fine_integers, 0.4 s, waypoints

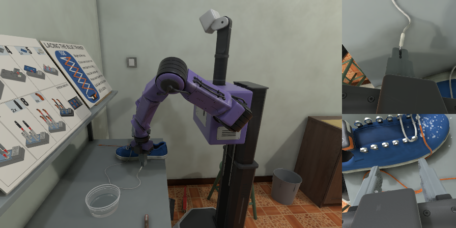R 458 -154 98, 10 61 -79, 99 -16 0, 60. L 422 79 55, -3 -3 -100, 87 -49 -1, 2. Base. Camera 379 862 567, -11 -94 -31, -99 10 2
45755,-15418,9842,-20034,-17043,-6943,6000,42224,7925,5523,27041,15748,-725,188,0,0,0

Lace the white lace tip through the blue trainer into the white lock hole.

45730,-15411,9877,-20030,-17028,-6960,6000,41957,1787,1476,24673,18769,-867,0,-2,0,-4
